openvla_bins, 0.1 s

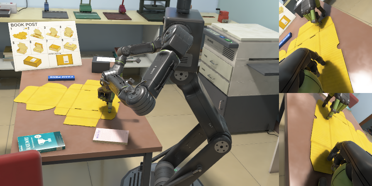R -138 -24 1915, -13 94 31, -35 25 -90, 26, tips 16 19 106, 16 75 108, 6 44 75, -10 40 66, -21 39 60. L -154 64 1668, -9 91 41, 19 42 -89, 52, tips 15 0 124, 15 -90 125, 6 -43 74, -10 -40 67, -21 -39 59. Base. Camera 762, 8 -91 -40

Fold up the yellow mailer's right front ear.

128 129 125 130 128 128 70 128 128 128 128 128 128 128 128 128 128 128 128 128 128 128 128 128 128 128 128 128 132 128 127 129 128 127 128 128 128 128 128 128 128 128 128 128 128 128 128
